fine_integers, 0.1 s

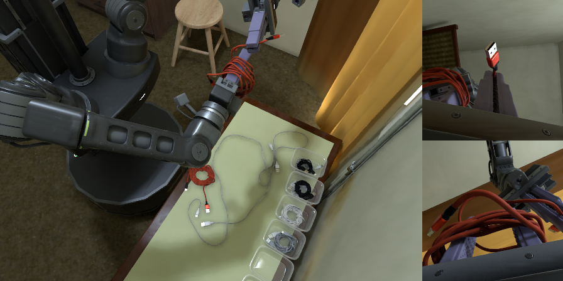R 517 121 508, -6 99 13, 18 -12 98, 48. L 546 97 596, 28 -96 1, -30 -8 95, 3. Camera 719 -361 1045, -25 41 -87, 86 52 0
51662,12058,50798,-1095,-19530,-22232,4829,54567,9689,59575,15772,-271,4729,342

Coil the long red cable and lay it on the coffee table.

51678,12007,50801,-1072,-19524,-22226,4841,57895,9255,57326,15574,1815,2889,44
